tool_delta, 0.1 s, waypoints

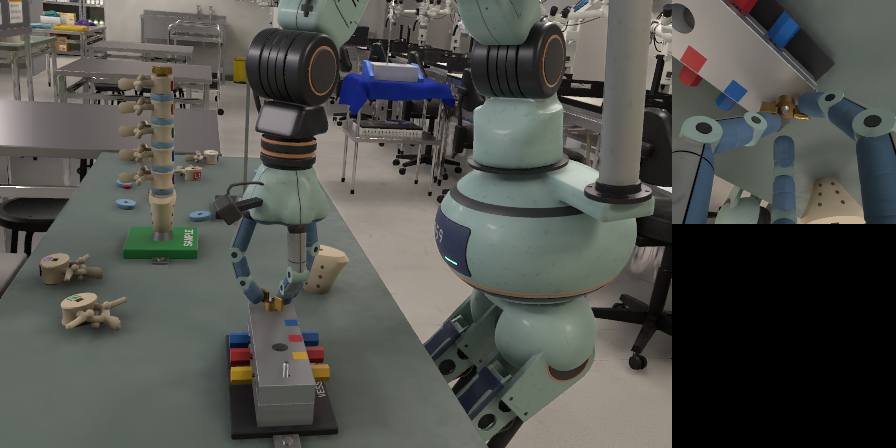R -40 307 689, 0 100 0, -40 0 92, 22, tips 0 -12 143, 26 7 147, -16 9 146. Base. Camera 378, 2 31 95, 100 -8 0

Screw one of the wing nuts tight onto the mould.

R501497502500500515499t500493503i491503499m500500500 B500500500
